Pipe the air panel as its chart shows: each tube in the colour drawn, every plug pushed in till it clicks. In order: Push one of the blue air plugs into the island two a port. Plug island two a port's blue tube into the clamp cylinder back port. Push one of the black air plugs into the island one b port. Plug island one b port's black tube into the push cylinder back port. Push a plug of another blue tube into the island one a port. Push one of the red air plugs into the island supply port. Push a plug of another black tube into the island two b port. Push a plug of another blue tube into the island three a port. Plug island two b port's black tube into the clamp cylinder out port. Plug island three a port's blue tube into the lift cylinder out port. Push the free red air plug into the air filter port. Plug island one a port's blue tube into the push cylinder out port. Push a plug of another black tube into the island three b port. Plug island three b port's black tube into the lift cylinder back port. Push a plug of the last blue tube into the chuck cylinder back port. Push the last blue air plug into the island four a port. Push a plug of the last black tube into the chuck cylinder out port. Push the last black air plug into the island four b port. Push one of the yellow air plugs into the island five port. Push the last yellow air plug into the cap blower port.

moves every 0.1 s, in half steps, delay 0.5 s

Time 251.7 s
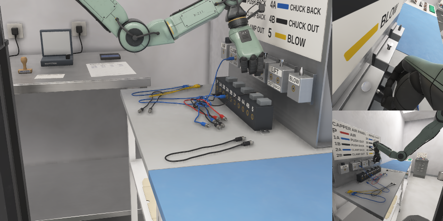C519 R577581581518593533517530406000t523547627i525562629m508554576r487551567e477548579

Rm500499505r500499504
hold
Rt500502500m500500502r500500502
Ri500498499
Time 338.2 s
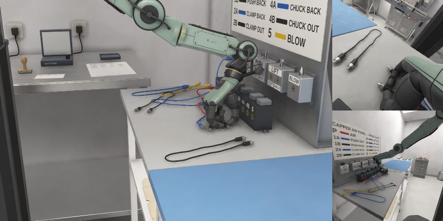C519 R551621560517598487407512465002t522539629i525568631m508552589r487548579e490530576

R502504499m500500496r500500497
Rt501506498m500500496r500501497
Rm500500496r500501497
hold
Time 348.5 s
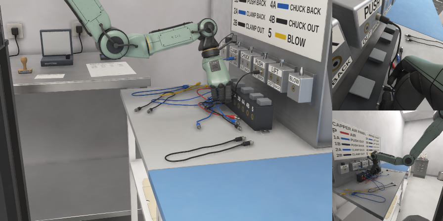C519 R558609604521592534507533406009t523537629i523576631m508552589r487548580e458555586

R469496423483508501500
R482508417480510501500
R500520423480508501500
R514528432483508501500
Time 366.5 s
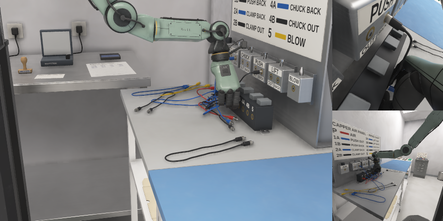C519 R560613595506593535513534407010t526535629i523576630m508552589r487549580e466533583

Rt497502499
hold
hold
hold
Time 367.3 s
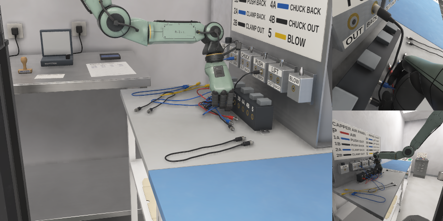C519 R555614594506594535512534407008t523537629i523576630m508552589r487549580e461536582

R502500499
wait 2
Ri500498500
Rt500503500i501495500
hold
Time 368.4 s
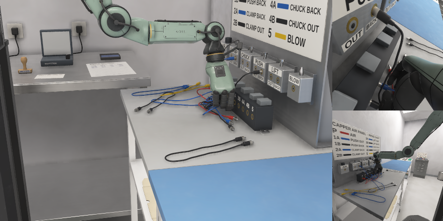C519 R556613593506594535512534407006t523538629i524574631m508552589r487549580e462536582

Rt501507496i501492496m500500498r500500499
Rt502515491i503484490m500500496r500500496
Rt503521487i505478486
Rm500500496r500500496
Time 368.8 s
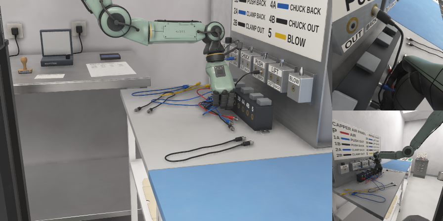C519 R556613593506594535512534407001t522541629i524569631m508552589r487549580e462536582

Rt504520488i501481488m500500496r500500497
Rm500500496r500500497
Rt505520489i504481489m500500496r500500497
Rt505521488m500500496r500501497
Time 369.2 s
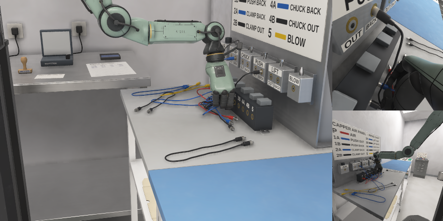C519 R555613593506594534512534407000t522544627i526567630m508552587r487549578e462536581

R505496503
R508494507t505522487i505480487m500501497r500501497
R509492508
R513492510
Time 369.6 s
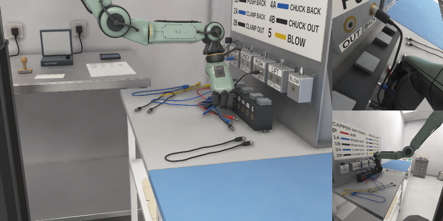C519 R555613593506594535512534407000t521545627i525564629m508552582r487549574e462536581

R519494511m500501498r499501498
R523494510
R526494510
R529494510
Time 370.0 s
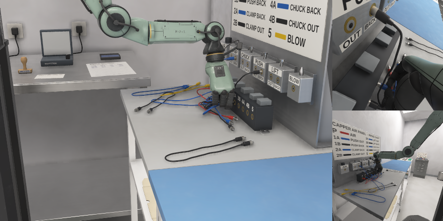C519 R555613593506594534512534407000t521545628i525564630m508553578r487550570e462536582

R530494512
R532492511
R536492512
R541492513
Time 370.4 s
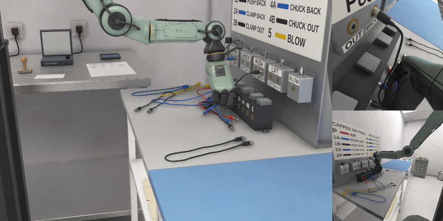C519 R556613593505594534511534406000t520546628i525565630m508554576r486551568e463535582

R544492513
R507506502500500500500
hold
hold
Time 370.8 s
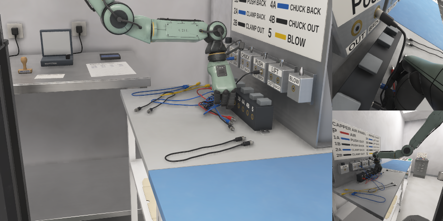C519 R557613593505594534511534406000t520546628i525565630m508554575r486551567e465534582

hold
hold
hold
R505502503
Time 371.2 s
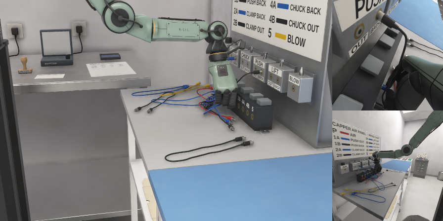C519 R558613593507594534510534406000t517545629i525565630m508554575r486551567e465534582

R503502503r500501500
R501502502t507516491i503486492m500499503r501500503
Rt505503497i500500498m500498509r501499506
Rt504493501i499510501m500501510r501497511
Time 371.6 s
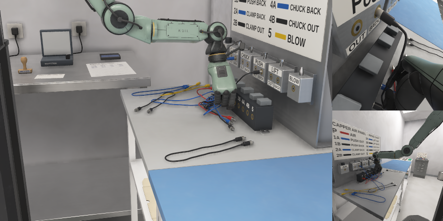C519 R557614593506594534510533406000t518545628i525564630m508554575r486551567e465534582

R503502503t504492501i498512501m500500509r500497508
Rt504492501i498512502m500500506r500499506
Rt503495500i499504501m500499504
Rt501499500
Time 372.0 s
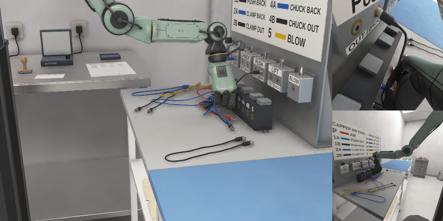C519 R557614593506594534510533406000t518545628i525564630m508554576r486552568e464534582

Ri500498500
Rt499502500
hold
hold
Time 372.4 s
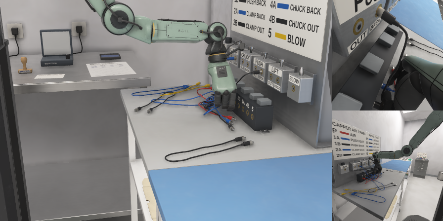C519 R557614594505594534511533406008t522537629i523576630m508553587r487548578e465534582

R495480497
R485460491497502500500t500499500
R474450480495506497500
R464450468493510495500
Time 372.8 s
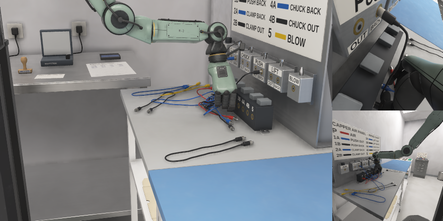C519 R557614594505594534510534406009t523536629i523576631m508552589r487549579e465534582

R460462453488516492500
R464480442482520491500
R474504433482522491500
R485522430480524491500
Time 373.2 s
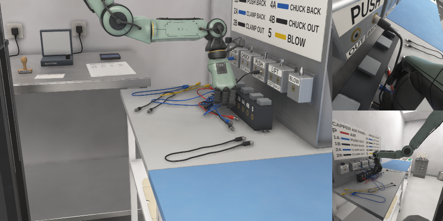C519 R556609593506594533510533406008t522537629i523576631m508552589r487549579e462536582

R492530432480524491500
R495530443484522493500
R496518467489514496500
hold
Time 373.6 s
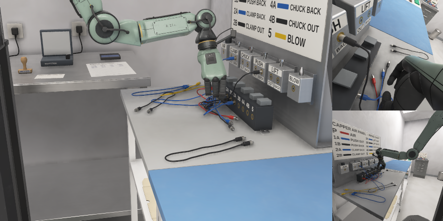C519 R549601583515596524501524403009t522536629i523576631m508552589r487549579e452542579

hold
hold
R481484492503510497500i500501500
R462468485506522495500
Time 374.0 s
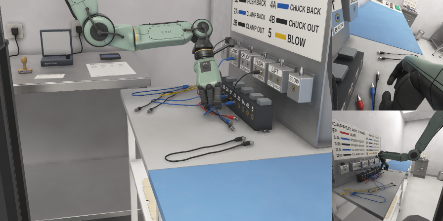C519 R547607568524597508485512402009t522536629i523576631m508552589r487549579e449543577

R461464483511538491500
R470466485514552489500
R484468490513562484500
R498472494512564483500
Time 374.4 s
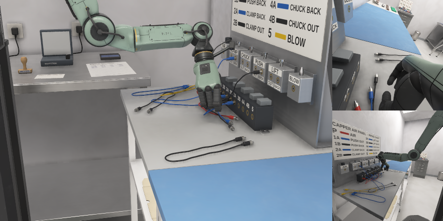C519 R547607566525597505483510402009t522536629i523576631m508552589r487549579e450543577

R505472496510560484500
R509468495506554485500
R516466495504538489500
R519472495502520493500
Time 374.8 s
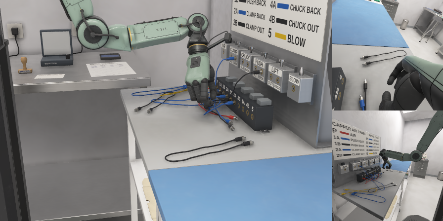C519 R540600563533594505458519411009t522536629i523577631m508553589r487549579e445545575

R513484497500508497500
hold
hold
hold
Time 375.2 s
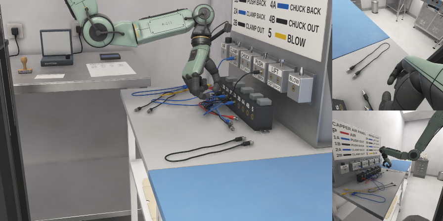C519 R541593561545589493427532439009t522536629i523577631m508553589r487549579e450543575

R500502500
R500510500e500510500
R500526500e500526500
R500540500e500538500
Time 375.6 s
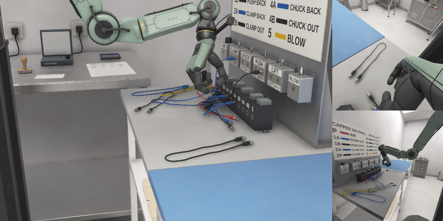C519 R544589561547588490423535447009t522536629i523577631m508553589r487549579e454541575

R500548500e500542500
R500550500e500542500
R500544500e500540500
R500536500e500538500
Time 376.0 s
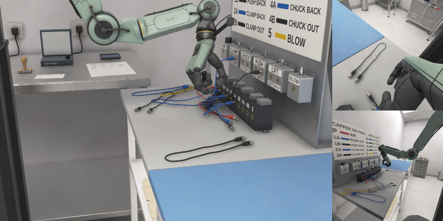C519 R543590561547588490423535447009t522536629i523577631m508553589r487549579e454542575

R500528500e503538500
R500516500e503528500
hold
hold
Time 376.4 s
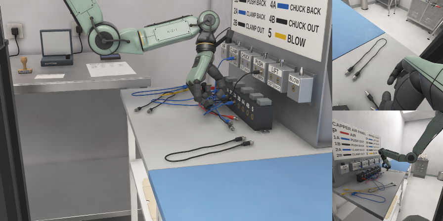C519 R543600561547588490423535447009t522536629i523577631m508553589r487549579e454550575

hold
hold
R520498512499500508500
R540496521498500514500
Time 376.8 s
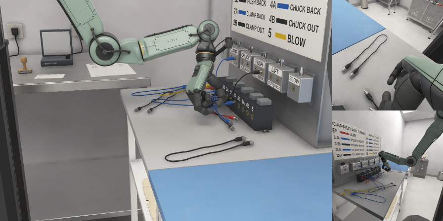C519 R543607561547588490423535447009t522536629i523577631m508553589r487549579e454558575

R544502516497502518500
R531510506498502520500
R516506500500500513500
hold
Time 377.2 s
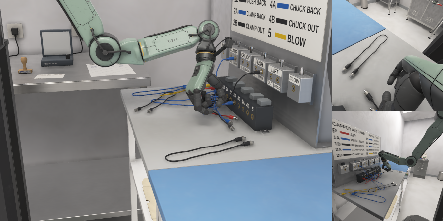C519 R543607561547588490423535447009t522536629i523577631m508553589r487549579e454558575

hold
hold
R508512491501504502500
R515526480504510505500
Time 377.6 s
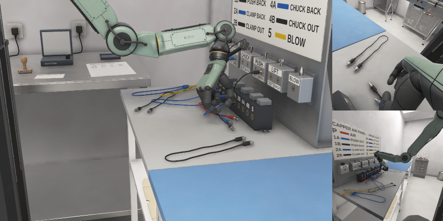C519 R551608564535593487419524447009t522536629i523577631m508553589r487549579e469549578

R520532474506514508500
R520534471506514508500
R517534476507512505500
R510532484505508503500
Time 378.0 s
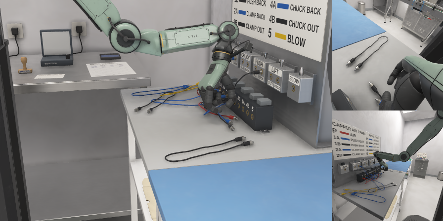C519 R551608563533593488418522447009t522536629i523577631m508553589r487549579e470548578

R504526492
R500520497
R500512500500500500500
hold
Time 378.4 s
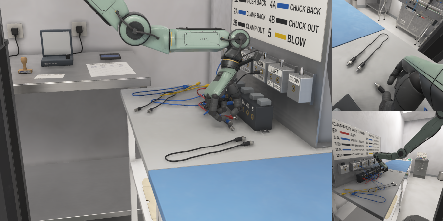C519 R555615558528595488413520455009t522536629i523577631m508553589r487549579e480541575

hold
Ri500501500
hold
R500504500
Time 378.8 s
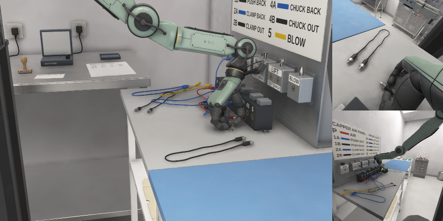C519 R556621556526596489411519459009t522536629i524576631m508553589r487549579e486535574

Rt500501500i500500501
Rt500504500i500496501
Rt500505500
Ri500495500
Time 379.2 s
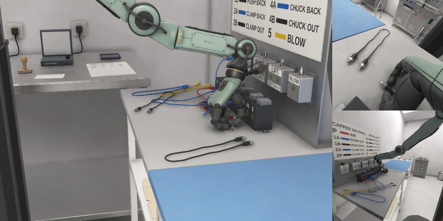C519 R556621556525596489411519459009t522536629i524577630m508553589r487549579e486534574

Ri501495500
Ri501495500
Rt500502500i501495500
Rt500499500i499500500
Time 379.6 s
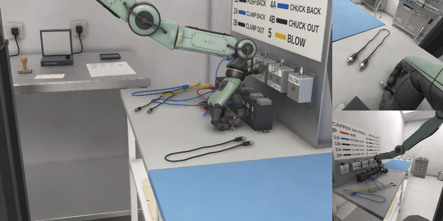C519 R556621556525596489411519459006t522538629i524575630m508553589r487549579e486534574

Rt500501499i500499499m500500499
R500504500t500503498i500498499m500500497r500500497
R498504501m500500496
Rt500504498i500497499m500500496r500500496
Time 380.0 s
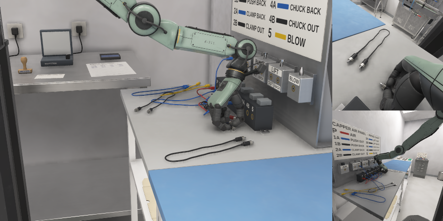C519 R556621556525596489411519459001t522541629i525569631m508553589r487549579e486534574

Rm500500496r500500497
Rm500500497r500501497
Rt501504499i501497499m500500497r500501497
Rt501505498i501496498m500500497r500501497
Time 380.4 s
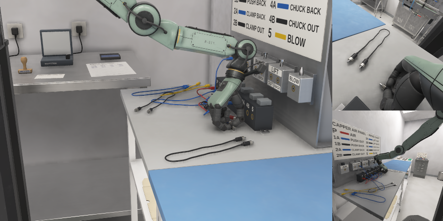C519 R556621556525596489411519459000t522541628i525568630m508553588r487549578e487534574

hold
Rt501506498i501495498m500500497r500501497
hold
R500496500t501507497i501494497m500501498
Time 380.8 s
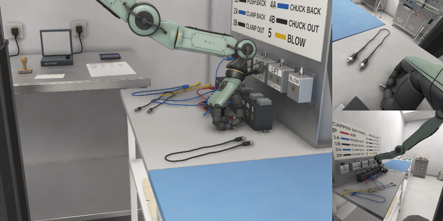C519 R556621556525596489411519459000t522542628i525568630m508553583r487549574e486534574

R493484501500496500500t502508497i501493497m500500501r500500501
R484474500500492500500i501492496m500500502r500499502
R473476501499488498500t501509496i501491496
R466482502499486496500t501510495i501490495
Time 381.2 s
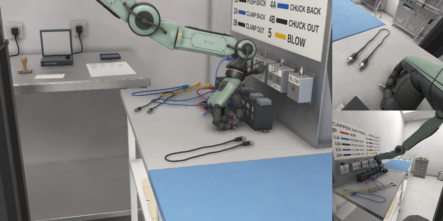C519 R556621556525596489411519459000t522542628i525568630m508553579r487551570e486534574

R466486502499486496500t502511495i502490495m500500501
R464486503499484496500i502489494r500500501
R455488505498480494500
R447490507497476493500t502512494i502488493
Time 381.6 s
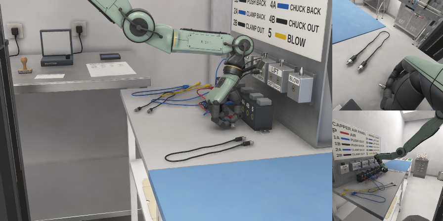C519 R554617556526596490413519455000t522542629i525568631m508553580r487550571e482539574

R443490510497474493500t502513494
R435490521495468497500
R425490535492462499500t503514493i503487492m500500499r500500499
R422492547490458500500
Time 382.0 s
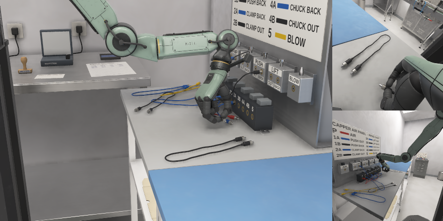C519 R546614557530595494419522445000t522543629i524568631m508553581r487550572e468550574

R424492556491456502500t503515492i503486491
R432490565493456501500
R444486574496458501500t502516491i501485490m500500499r500501499
R455482578496460501500
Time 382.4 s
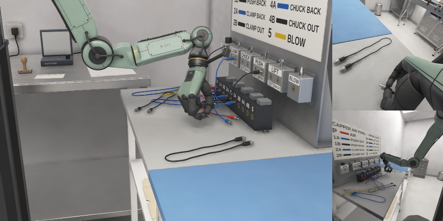C519 R533612561535594498435523428000t522543629i524568631m508553581r487550572e448561574

R464478583494462499500t503517491i502484490
R472474584496464498500
R480472580497468497500t503518490i504483489m500500499r500500499
R493468575501474492500
